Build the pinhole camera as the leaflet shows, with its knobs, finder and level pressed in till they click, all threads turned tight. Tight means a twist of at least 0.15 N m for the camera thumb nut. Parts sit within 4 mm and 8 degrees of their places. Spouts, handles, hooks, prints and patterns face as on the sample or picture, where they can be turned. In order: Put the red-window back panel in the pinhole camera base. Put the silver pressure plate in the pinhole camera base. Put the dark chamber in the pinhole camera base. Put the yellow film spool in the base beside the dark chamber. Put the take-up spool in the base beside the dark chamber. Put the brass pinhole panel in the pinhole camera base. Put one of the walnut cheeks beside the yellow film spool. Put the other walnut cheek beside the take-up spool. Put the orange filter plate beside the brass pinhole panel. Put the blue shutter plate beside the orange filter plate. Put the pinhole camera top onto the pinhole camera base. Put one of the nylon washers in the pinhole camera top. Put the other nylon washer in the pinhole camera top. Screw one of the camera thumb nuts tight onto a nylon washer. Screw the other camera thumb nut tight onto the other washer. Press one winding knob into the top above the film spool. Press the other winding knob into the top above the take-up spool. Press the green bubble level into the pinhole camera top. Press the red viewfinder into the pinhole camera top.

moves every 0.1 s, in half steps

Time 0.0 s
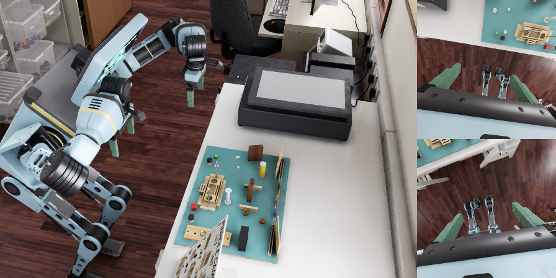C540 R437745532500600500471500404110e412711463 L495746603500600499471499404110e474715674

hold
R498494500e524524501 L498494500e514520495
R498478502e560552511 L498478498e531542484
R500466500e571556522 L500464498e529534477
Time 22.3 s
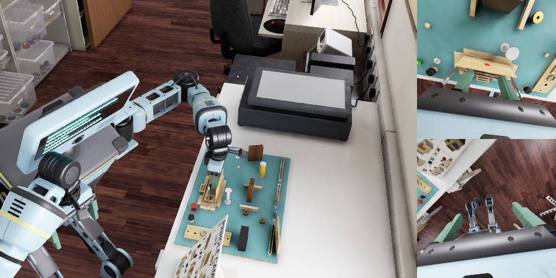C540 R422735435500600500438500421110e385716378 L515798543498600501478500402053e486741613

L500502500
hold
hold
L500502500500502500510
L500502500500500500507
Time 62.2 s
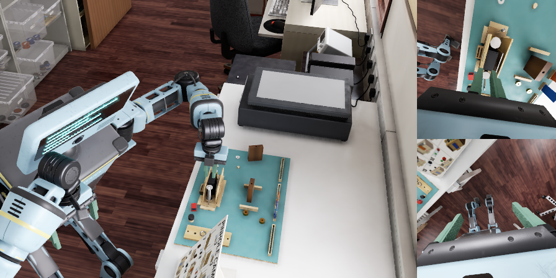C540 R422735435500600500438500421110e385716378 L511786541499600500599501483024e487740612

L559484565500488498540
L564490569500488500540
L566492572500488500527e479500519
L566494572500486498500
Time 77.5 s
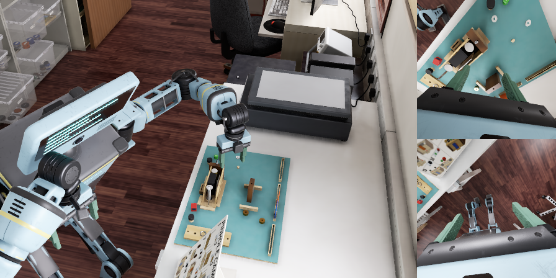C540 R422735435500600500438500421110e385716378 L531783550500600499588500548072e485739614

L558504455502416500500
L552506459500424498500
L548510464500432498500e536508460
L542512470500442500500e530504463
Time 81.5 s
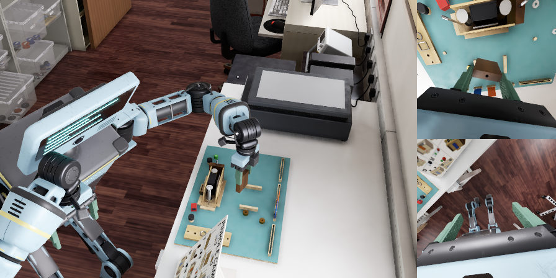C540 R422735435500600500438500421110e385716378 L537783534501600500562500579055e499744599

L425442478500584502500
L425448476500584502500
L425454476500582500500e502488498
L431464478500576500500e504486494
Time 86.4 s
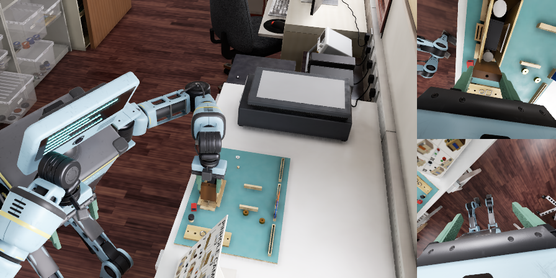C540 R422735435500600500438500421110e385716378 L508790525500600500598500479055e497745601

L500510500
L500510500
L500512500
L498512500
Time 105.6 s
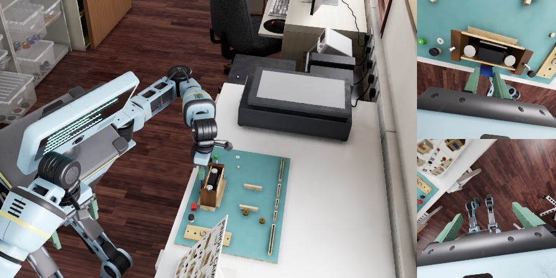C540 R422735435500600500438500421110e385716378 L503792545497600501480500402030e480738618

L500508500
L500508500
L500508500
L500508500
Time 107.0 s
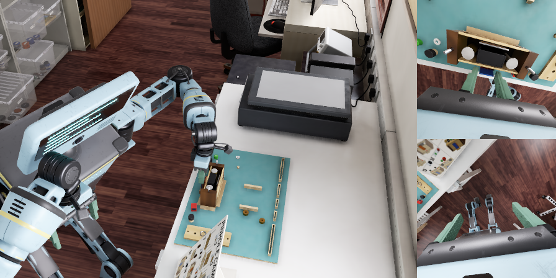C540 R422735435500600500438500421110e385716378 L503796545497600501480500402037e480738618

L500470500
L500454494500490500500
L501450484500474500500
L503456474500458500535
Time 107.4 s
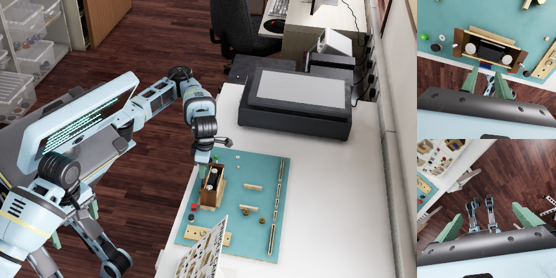C540 R422735435500600500438500421110e385716378 L503787544497600500488500401037e481738617

L504472468500446500500
L504486460500434500500
L504496452500422500500
L505502448500414498500
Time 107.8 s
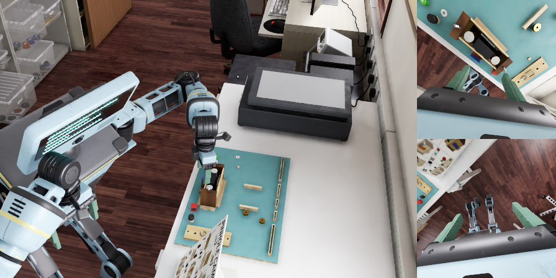C540 R422735435500600500438500421110e385716378 L504783535497600499536500407072e489740610

L505508446502410498500
L505512444500406498500
L505516444500406500500e539510452
L507518444500406500500e537510450
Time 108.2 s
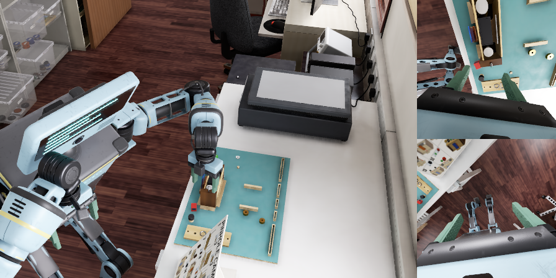C540 R422735435500600500438500421110e385716378 L505786523499600498587500451072e498743600

L507520444500406498500e535510448
L505524446500404498500
L505524446500404500500
L505528446500406500500
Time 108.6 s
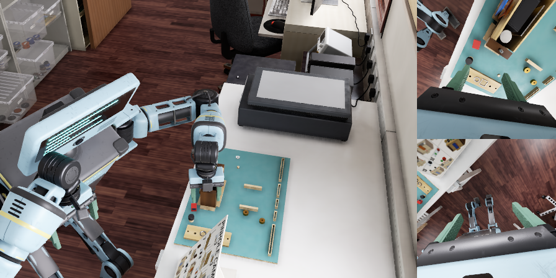C540 R422735435500600500438500421110e385717378 L506790511500600498598500520072e505746588

L505530446500406500500
L505530448500410500500
L504530452500418500500
L504528458500430500500
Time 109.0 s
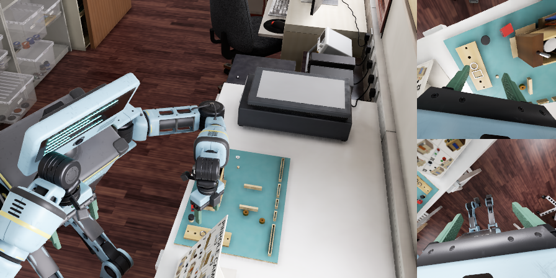C540 R422735435500600500438500421110e385717378 L507797500501600499564500576072e510751577

L502526464500438500500e508512464
L502524470500448500500e506508470
L501522476500460500500e505506478
L501520484500472500500e503510484
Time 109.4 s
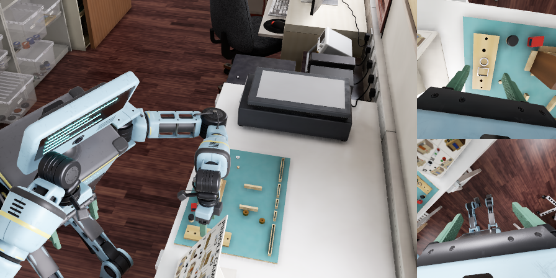C540 R422735435500600500438500421110e385716378 L508802494500600500533500594072e511753570

L503514490500482500500
L500510494500492500500
hold
hold
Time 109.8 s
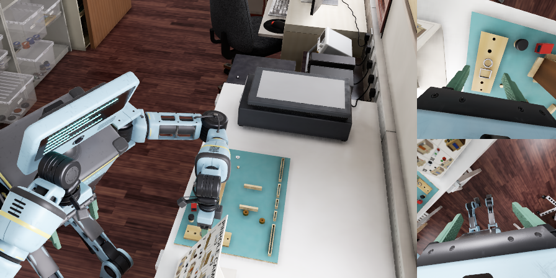C540 R422735435500600500438500421110e385716378 L508805492500600500522500598072e511755568

hold
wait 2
L500512500
L500524502
L500528502
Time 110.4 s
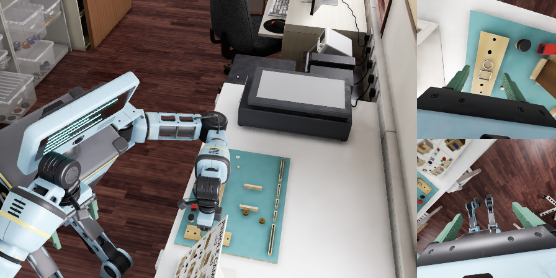C540 R422735435500600500438500421110e385716378 L508808492500600500522500598072e511756569

L500524500
L500518500
L500514500
hold
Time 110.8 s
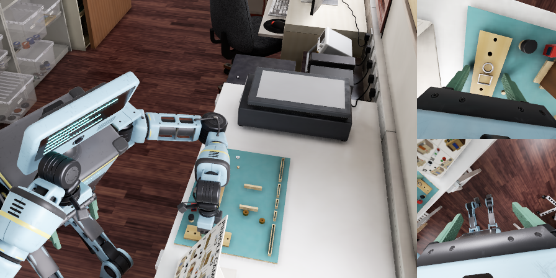C540 R422735435500600500438500421110e385716378 L508812492500600500522500598072e511757569

hold
L500500500498500500460
L500500500498500500460
L500500500500500500460
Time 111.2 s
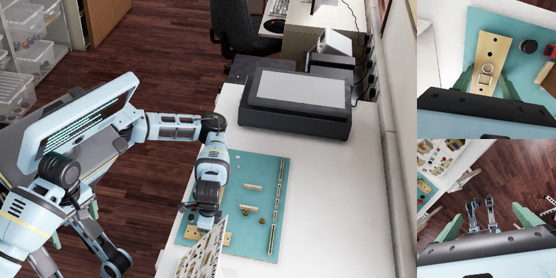C540 R422735435500600500438500421110e385716378 L508812492500600499522501598058e511758569

L500500500500500500460
L500500500500500500490
L500500500500500500490
L500500500500500500490
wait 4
L500486500
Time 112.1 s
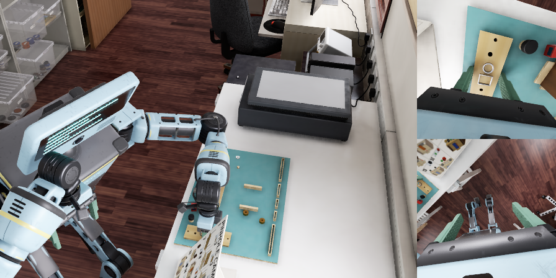C540 R422735435500600500438500421110e385716378 L508812492500600499522501598055e511758569

L500470500
L502452502
L502440506502506500500
L503428520502518500500
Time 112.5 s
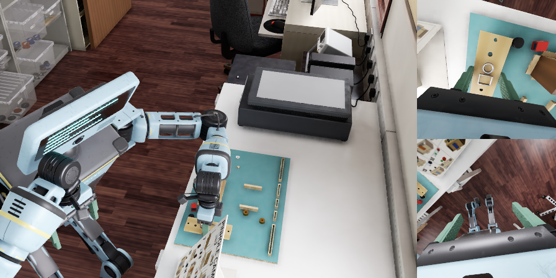C540 R422735435500600500438500421110e385716378 L508800493501600500526500597055e511754569

L502422538500532500500
L505426558500550500500
L506436574500566500500e478462571
L508448587500576502500
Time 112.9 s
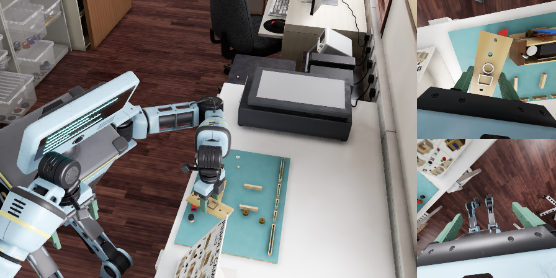C540 R422735435500600500438500421110e385716378 L509785507501600499562500578055e509746580

L507460592502580502500
L507474594502584500500
L507482592500584500500
L508490587500578500500
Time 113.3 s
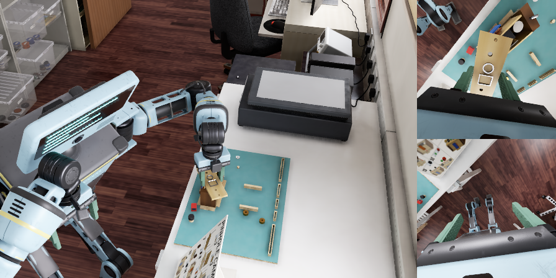C540 R422735435500600500438500421110e385716378 L511780527500600499596500528055e498742599

L508498579502570500500
L506506568502560500500
L505510556500550500500
L502516540500536500500
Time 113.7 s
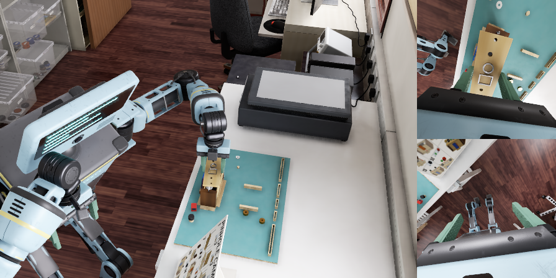C540 R422735435500600500438500421110e385716378 L512781541501600499599499486055e487739612

L501520526500522500500e481500519
L501518512500512500500e490504507
L502512504
L500506500
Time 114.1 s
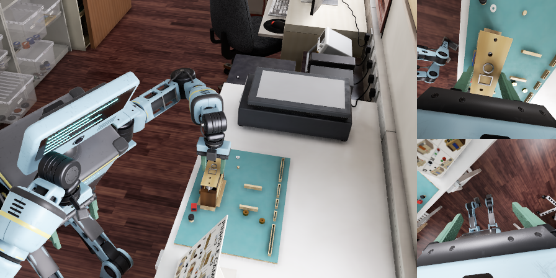C540 R422735435500600500438500421110e385716378 L512785543501600499598499479055e484739615

L500502498
hold
hold
L500500500
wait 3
L500502500
L500506502
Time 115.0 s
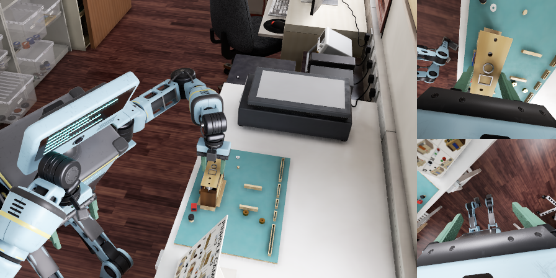C540 R422735435500600500438500421110e385716378 L512785543501600499598499479055e484739615

L500508502
L500508500
L500510500
L500510500
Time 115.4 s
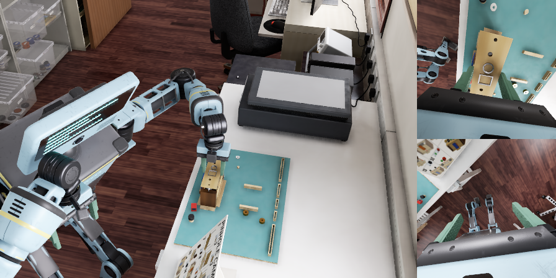C540 R422735435500600500438500421110e385716378 L512787543500600499598499479055e484739615

L500510500
L500510500
L500510500
L500510500
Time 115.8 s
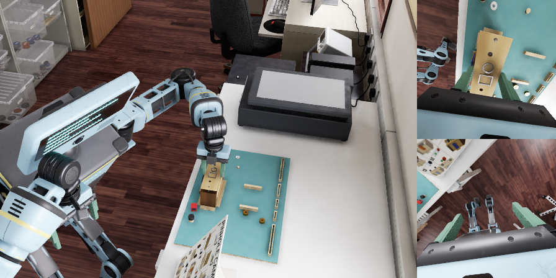C540 R422735435500600500438500421110e385716378 L512789543501600500598499479055e484739615

L500510500
L500510500
L500510500
L500510500
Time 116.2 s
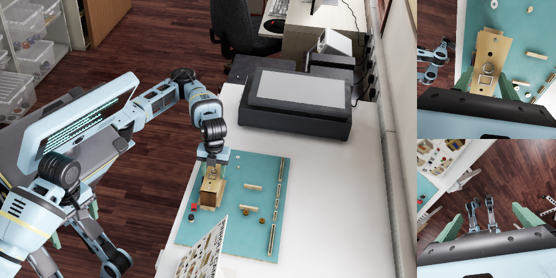C540 R422735435500600500438500421110e385716378 L512791543501600499598499479055e483739615

L500512500
L500510500
L500500500500500500500
hold
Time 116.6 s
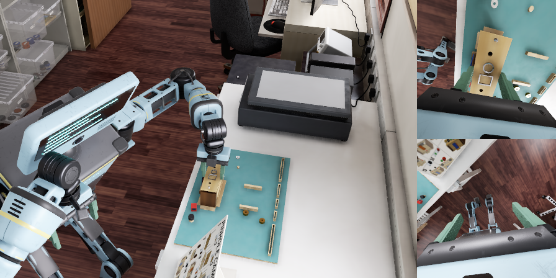C540 R422735435500600500438500421110e385716378 L512792543501600499598499479055e483739615

hold
hold
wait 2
L500500500502500500500
L500502500502502500500
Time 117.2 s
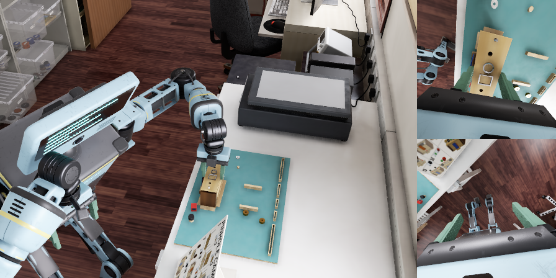C540 R422735435500600500438500421110e385716378 L512792543501600499598499479055e483739615

L500506500
L500508500
L498510500
hold
L500500500
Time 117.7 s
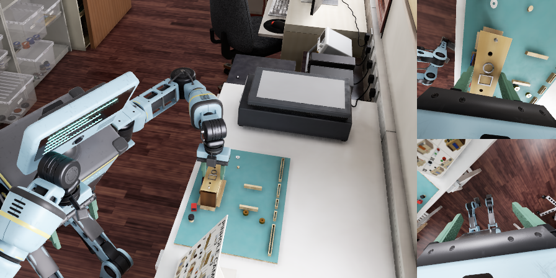C540 R422735435500600500438500421110e385716378 L512792543501600499598499478055e483739615

hold
hold
L500500500
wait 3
L498500500
hold
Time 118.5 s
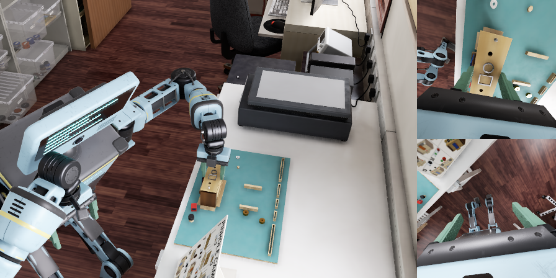C540 R422735435500600500438500421110e385716378 L512792543501600500598499478055e484739615

L500500500502500500500
hold
L500502500504500500500
L500504500506500500500
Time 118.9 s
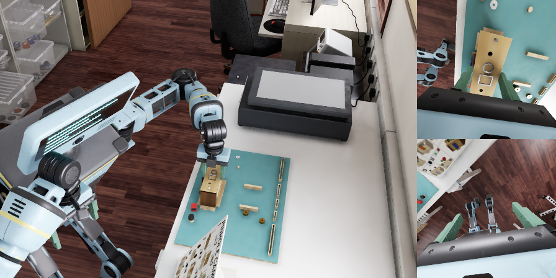C540 R422735435500600500438500421110e385716378 L512792543501600502598500478055e484739614

L500504500506500498500
L500504500504500498500
hold
L498502500502500500500
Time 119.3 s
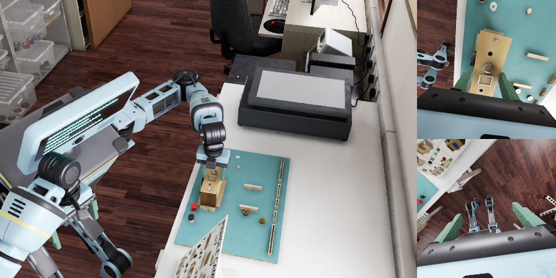C540 R422735435500600500438500421110e385716378 L512793543501600504598500478055e486740613

hold
hold
L500504502502500500510
L500504502502500500506
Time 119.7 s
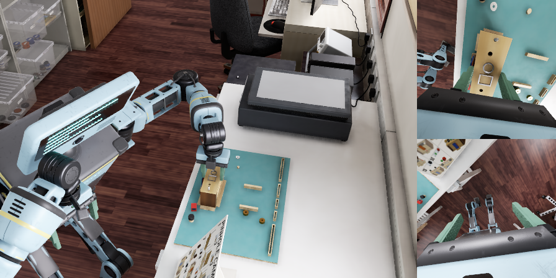C540 R422735435500600500438500421110e385716378 L512793543502600505598499478056e486740613

hold
hold
L500502500
L500490500
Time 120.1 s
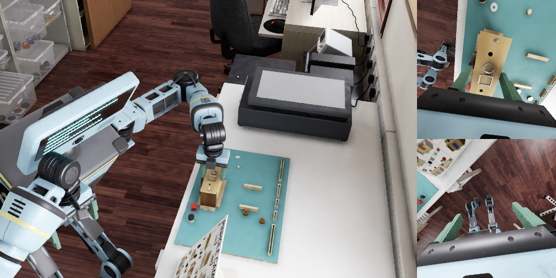C540 R422735435500600500438500421110e385716378 L512793543501600505598500478061e486740613

L502472500
L509462513
L518462531498500500471
L527472551
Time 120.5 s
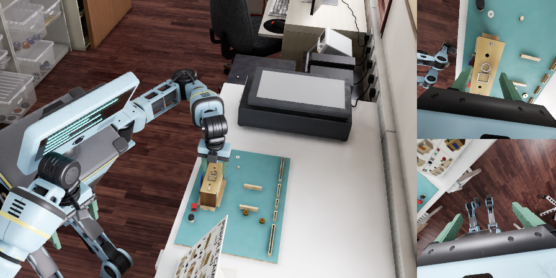C540 R422735435500600500438500421110e385716378 L514786546502600505598500478060e484739615

L537482568498500502500
L544492578
L546502584498498500500
L546512586498498500500e461492524
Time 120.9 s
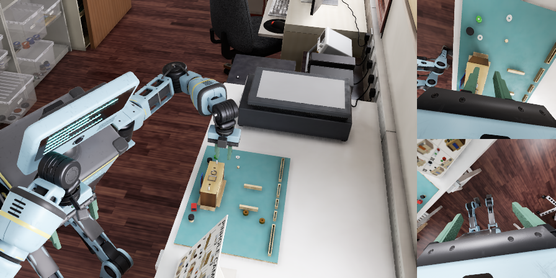C540 R422735435500600500438500421110e385716378 L523784563501600503598500479032e475735621

L546518584498498500500e469500518
L546526580498500500500e479496511
L542534578498500500500e482492509
L537540568e492496504
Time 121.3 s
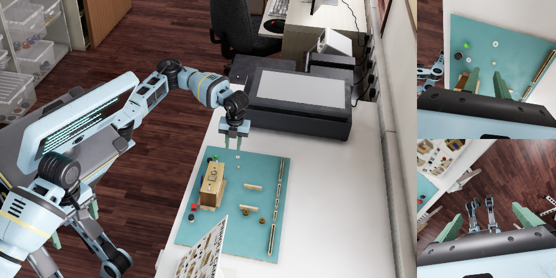C540 R422735435500600500438500421110e385716378 L533789581500600501598500479032e469734624

L531544556498498500500e496500502
L522546541e500502500
L515546529e504504498
L509542516
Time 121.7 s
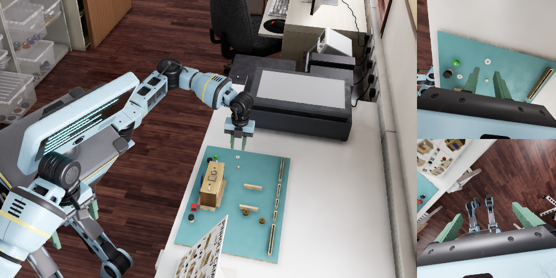C540 R422735435500600500438500421110e385716378 L538799590500600500598500480032e469735624

L504536508
L502528502
L500518500
L500508500
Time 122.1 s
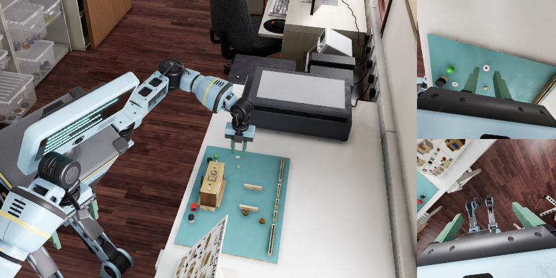C540 R422735435500600500438500421110e385716378 L538805592500600500598500480032e470735624

L500502500
hold
hold
hold
L500510500
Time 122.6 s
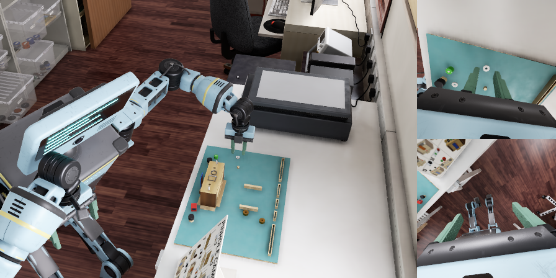C540 R422735435500600500438500421110e385716378 L538806592500600500598500480032e470735624

L500522500
L500524500
L500522502
L500516502
